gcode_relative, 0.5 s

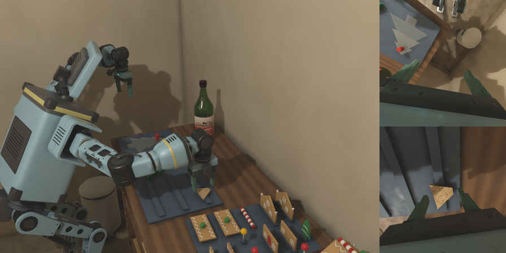R 381 -694 54, 0 -1 -100, 97 -25 0, 70. L 467 20 245, 0 0 -100, 0 100 0, 110. Base. Camera -364 -1526 855, 57 69 -43, 76 -65 -3

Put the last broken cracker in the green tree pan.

T1 G91 G1 X0.2 Y-1.2 Z-16.0
